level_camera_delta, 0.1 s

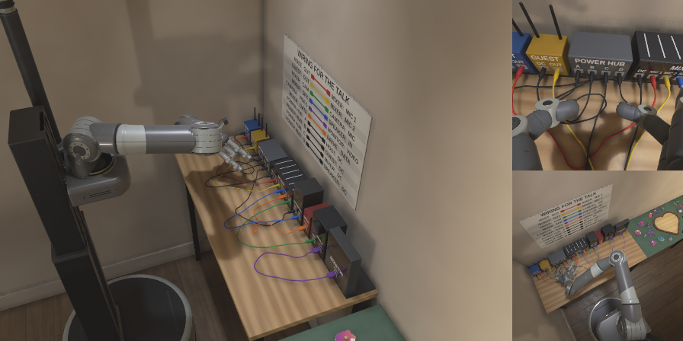R -94 1243 1642, 70 65 28, 38 -1 -93, 47, tips 0 -36 159, 30 116 165, 0 35 162, -30 125 156. Base. Camera 1382, -1 64 77, 100 1 0

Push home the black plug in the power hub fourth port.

R465503520499496498502t500499500i500506495m500501500 B500500500
